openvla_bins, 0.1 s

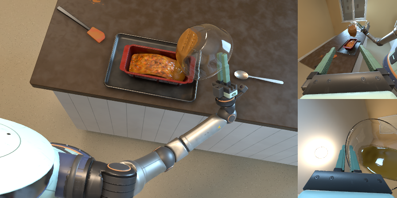R 239 -138 946, -20 -85 -48, -53 -32 79, 10. L -465 -131 839, 93 -19 31, 29 91 -30, 80. Camera 1995, 6 -36 -93

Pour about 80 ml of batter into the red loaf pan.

122 125 124 126 137 125 0 128 128 128 128 128 128 255
